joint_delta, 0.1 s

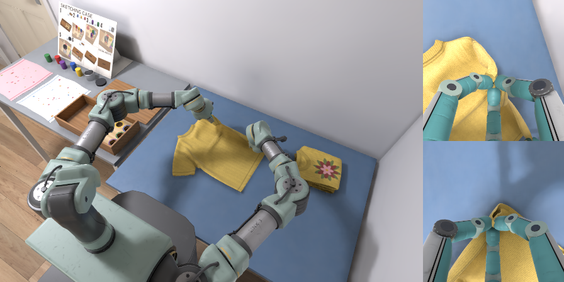R joints 89 23 -102 71 -130 72 36, 707 -149 48, 46 0 -89, -89 0 -46, 2, tips 0 -10 143, 7 4 143, -7 3 143. L joints 90 23 -93 78 -141 83 37, 702 119 106, 52 -1 -85, 85 0 52, 3, tips 0 10 143, 7 -4 143, -8 -4 143. Torso joints 302. Base. Camera -24 -304 1016, 53 30 -79, 50 -86 1

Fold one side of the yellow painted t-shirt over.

R499511496534480501528511t500518489i477487481m523488481 L497524492570483520538511t500483489i477513482m524513482 B500500500
